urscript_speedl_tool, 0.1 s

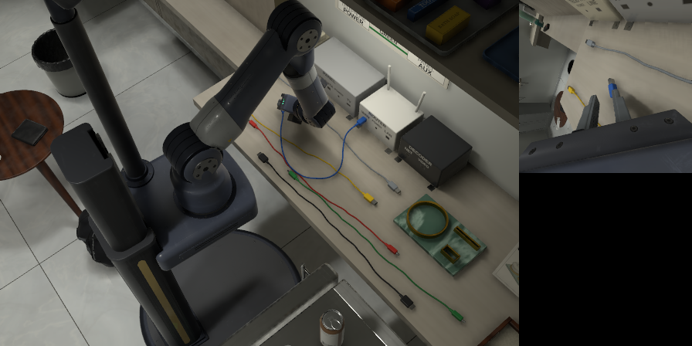R -40 1369 1158, -41 62 66, 84 55 0, 25. Camera 1418, -7 83 55, 100 9 0

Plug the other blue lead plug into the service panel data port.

speedl(in_tool([0.007, -0.022, 0.002, -0.36, 0.27, -0.49]), a=5)
rq_move(197)
